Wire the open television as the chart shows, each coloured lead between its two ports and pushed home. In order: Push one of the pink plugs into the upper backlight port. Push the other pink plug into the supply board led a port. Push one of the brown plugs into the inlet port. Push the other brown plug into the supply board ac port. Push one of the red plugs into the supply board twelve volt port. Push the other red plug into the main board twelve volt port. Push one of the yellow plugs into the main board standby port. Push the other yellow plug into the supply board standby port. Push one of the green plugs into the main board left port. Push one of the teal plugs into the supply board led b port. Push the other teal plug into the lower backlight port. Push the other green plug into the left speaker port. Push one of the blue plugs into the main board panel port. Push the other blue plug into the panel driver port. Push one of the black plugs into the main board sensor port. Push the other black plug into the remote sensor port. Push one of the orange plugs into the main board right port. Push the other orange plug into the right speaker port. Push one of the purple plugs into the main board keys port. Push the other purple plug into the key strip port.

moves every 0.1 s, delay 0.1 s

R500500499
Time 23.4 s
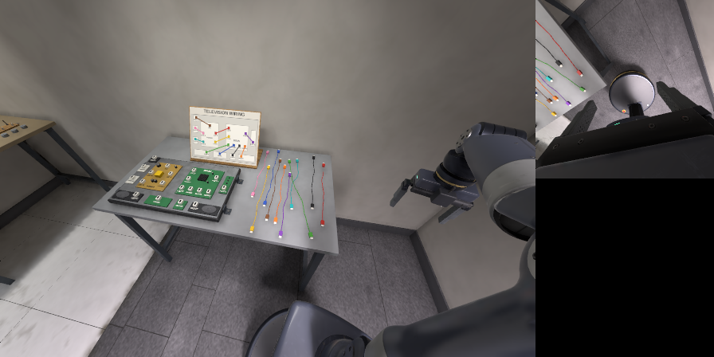C546 R607607323501600501588500453110e560528255 E528546

B500502501
B501508502
B503515505
B505523507
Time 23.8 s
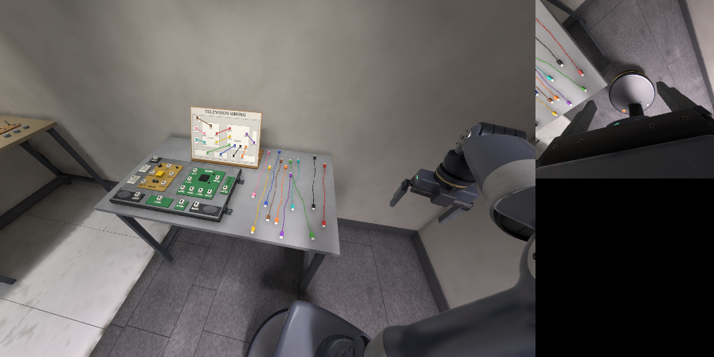C545 R607607323500600501588500453110e561528255 E528546

B506531510
B506538512
B507544513
R499499500 B508549515
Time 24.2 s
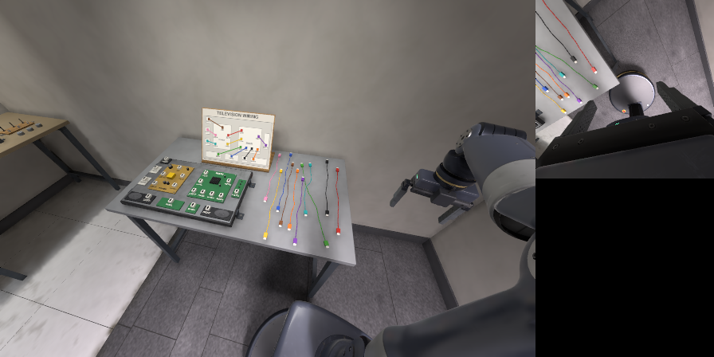C546 R607607323500600501588500453110e562528253 E528546

B509554517
B510559519
B510563520
B511566521
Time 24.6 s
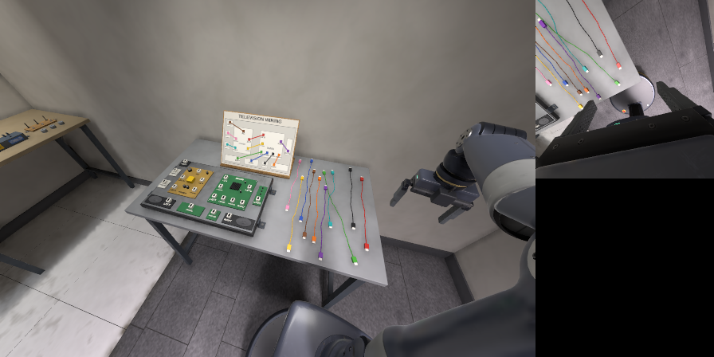C546 R607607323500600501588500453110e563528253 E528546

B511567521
B511569521
B511569521
B511568522
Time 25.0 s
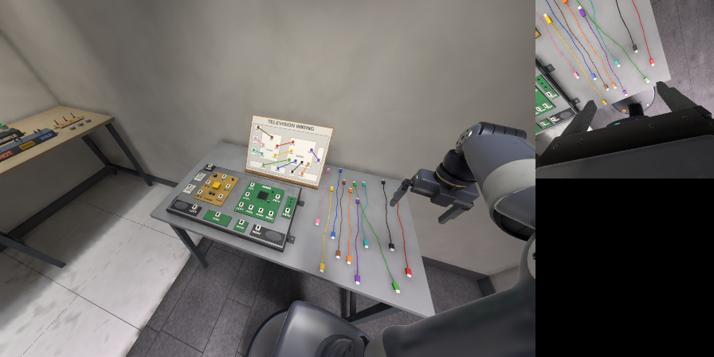C546 R607607323501600501588500453110e564528252 E528546

B511567521
B511565520
B510563520
B509558519
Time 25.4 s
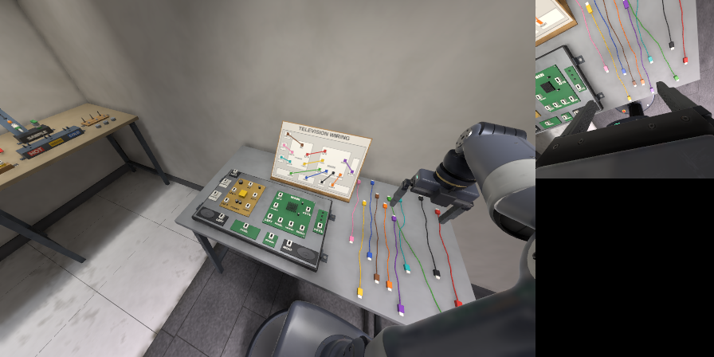C546 R607607323501600501588500453110e564528252 E528546

B509554517
B508548515
B507542513
B506536511
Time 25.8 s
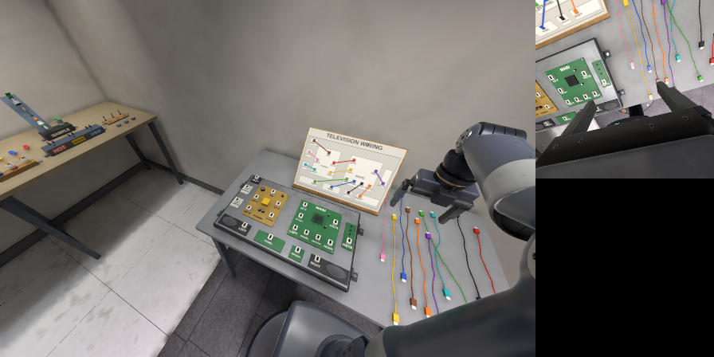C546 R607607323501600501588500453110e563528253 E528546

B505530509
B504522507
B503514505
B501507502
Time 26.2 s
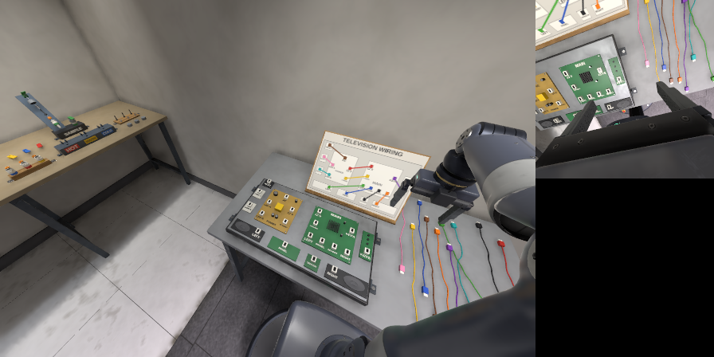C546 R607607323501600501588500453110e562528254 E528546

hold
hold
hold
hold
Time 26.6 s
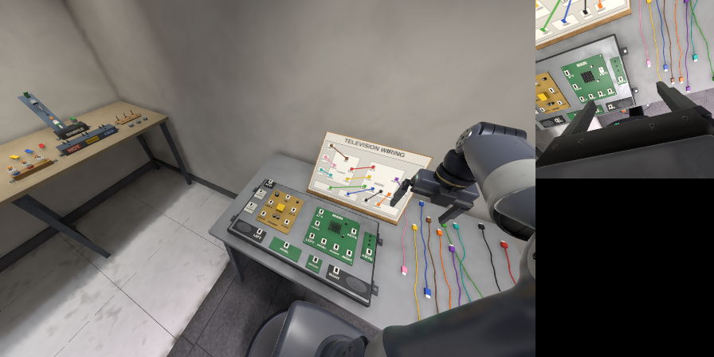C546 R607607323501600501588500453110e560528255 E528546

hold
E488501
E462505
E428509
E398512
E382514
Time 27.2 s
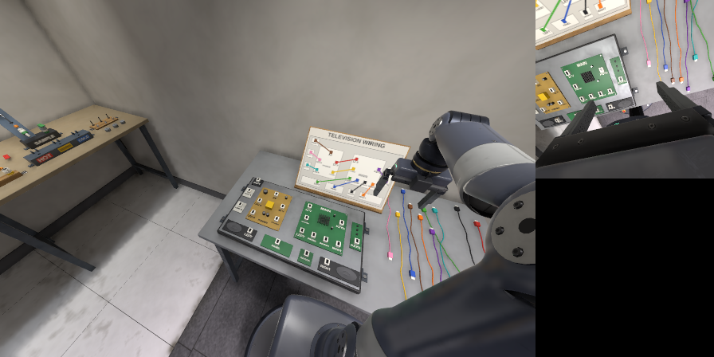C547 R594607336500600501594500465110e557528263 E520547

E382514
E400512
E433508
hold
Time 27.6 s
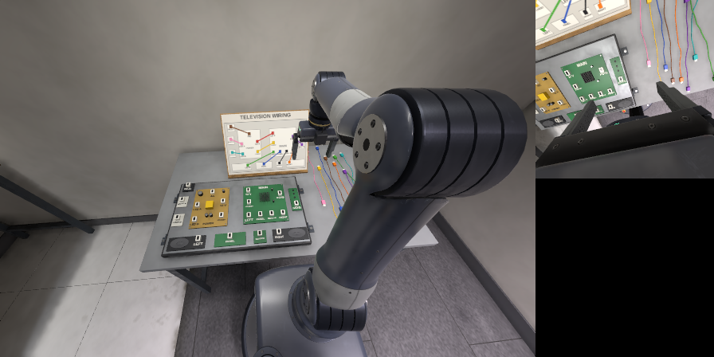C550 R532606369500600501599500514110e535527286 E492550

hold
hold
hold
hold
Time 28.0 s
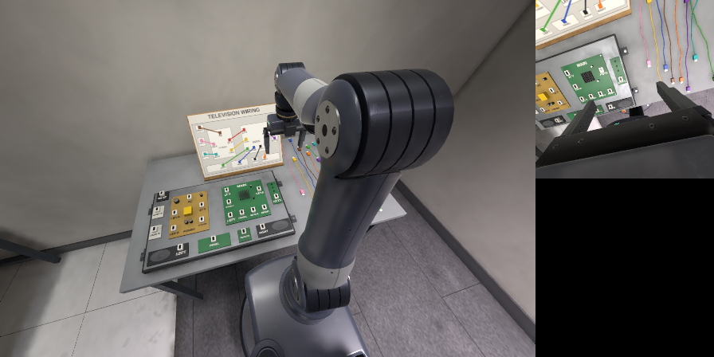C551 R515606371500600501597500526110e528526290 E485551

hold
R498493505499501500460
R494488511497503499460
R490499518491509498460
R487516522485515498460
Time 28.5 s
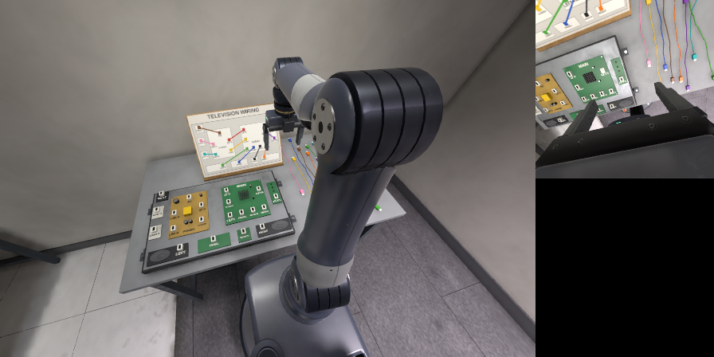C551 R514603374501600499597500524099e527527293 E485551

R489529520482518498460
R492536514481519499460
R494539510481519500460
R495539509481519502500
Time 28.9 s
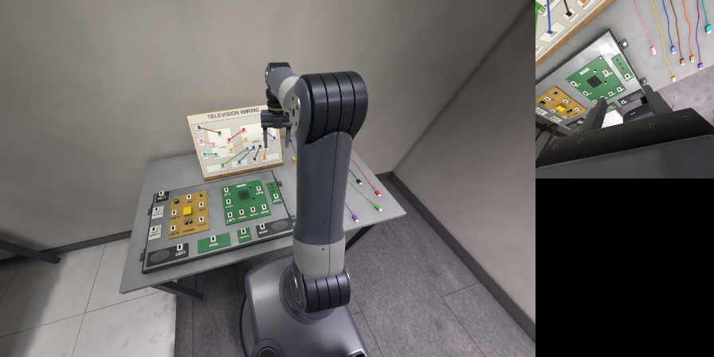C551 R509614382499596473600500498063e523537317 E485551

R496539508482520504500
R496539507482519505500
R496537506484517505500
R496534506488514505500
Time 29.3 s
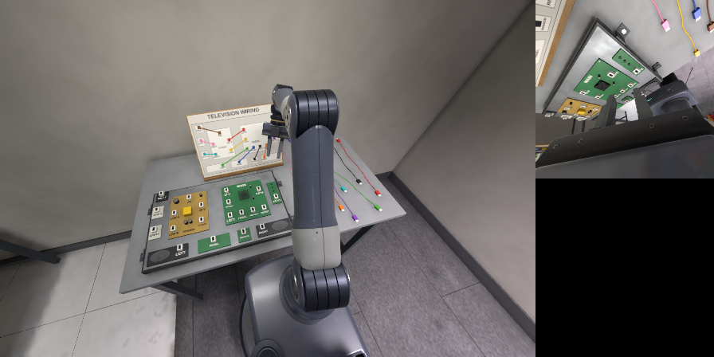C551 R507631386483584449595500469032e524553337 E485551

R498524503494508503500
R499515501498503501500
hold
R500501500
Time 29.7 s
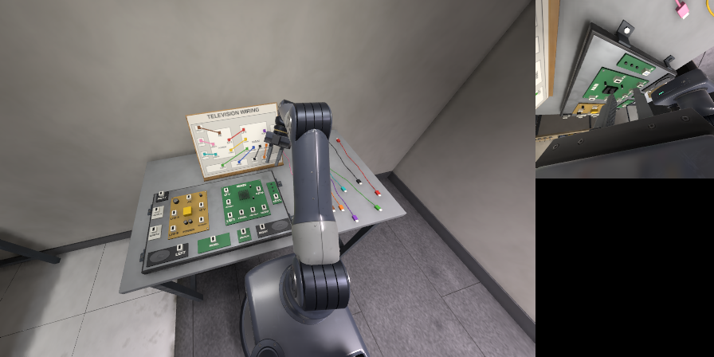C551 R505643388472577442590500456032e526563345 E485551

R500500499500500500500
hold
R501499499
hold
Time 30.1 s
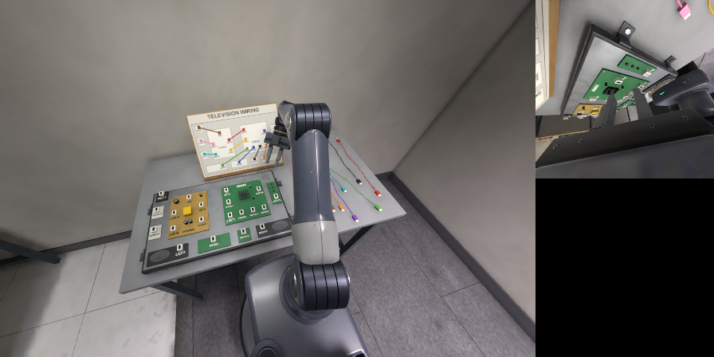C551 R505643388472577442590500456032e526564345 E485551

R501498499
R501498499
hold
R501499499
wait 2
R510495498
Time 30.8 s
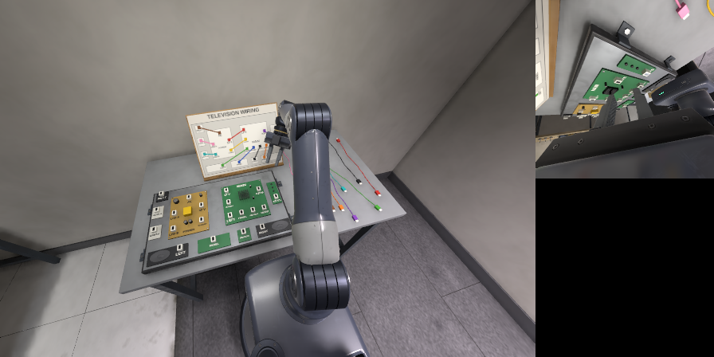C551 R506643388472577442590500456032e527563345 E485551

R522492498
R536493498503495500500
R545497498505489499500
R547503498504483498500
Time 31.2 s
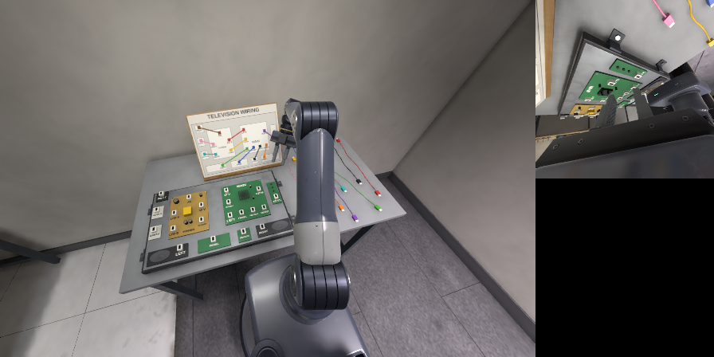C551 R515641388474578443591500459032e531562344 E485551

R544509498502479498500
R536518498499477498500
R527526498496476499500
R518530499494476499500
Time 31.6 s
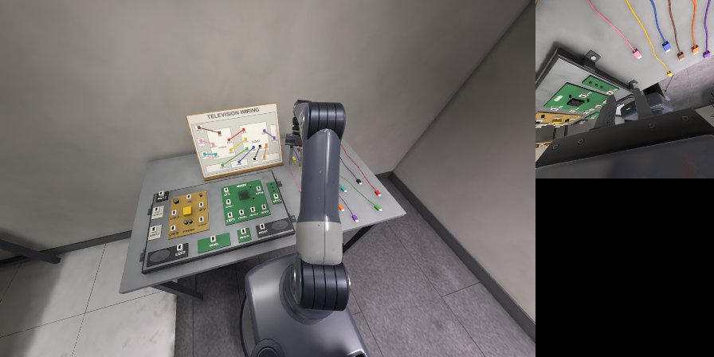C551 R534645387493580440599499487032e534564345 E485551

R511531498493478500500
R507533496493483500500
R506532494494489500500
R505523493496494500500
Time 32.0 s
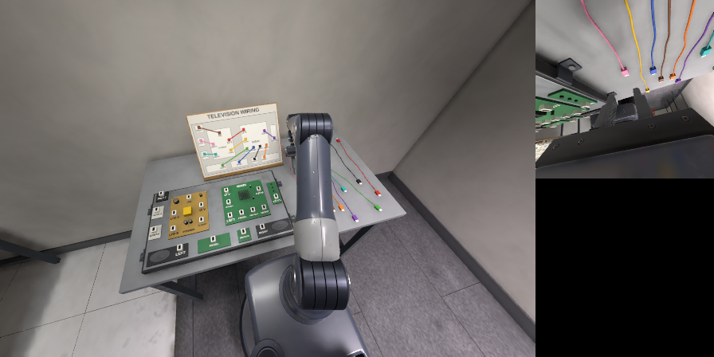C551 R540659386514573433598499519032e531575352 E485551

R503512495
R501505497
hold
hold
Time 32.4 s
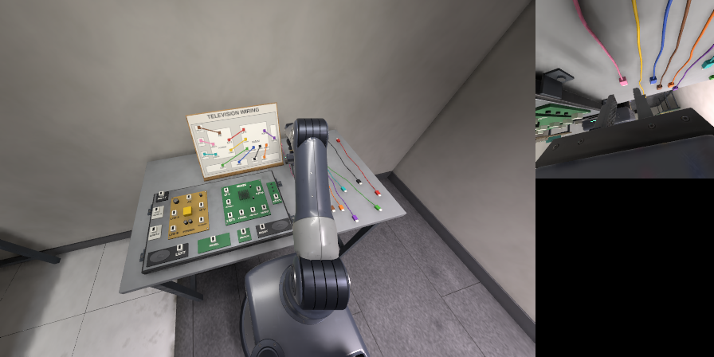C551 R541666385517571431597500524032e531579354 E485551

hold
hold
R500500499
R499500499
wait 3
R503509488500500500497
